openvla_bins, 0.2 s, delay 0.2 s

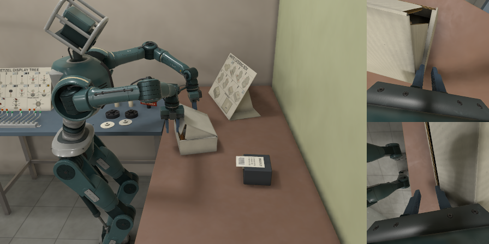R -53 38 1607, 0 89 46, 99 -7 13, 37. L 63 -55 1776, 12 93 35, -12 -34 93, 18. Base. Camera 872, -4 -88 -47

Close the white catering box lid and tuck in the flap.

128 128 129 128 128 128 92 128 128 128 128 128 128 43 128 128 128
